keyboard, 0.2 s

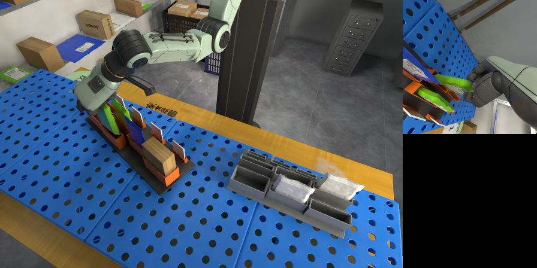R -313 496 545, -32 77 56, -75 15 -65, 18, tips 19 37 148, 31 74 150, 8 74 150, -13 52 67. Camera 774, 1 76 65, 100 -1 0

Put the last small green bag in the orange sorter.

> f4 x15
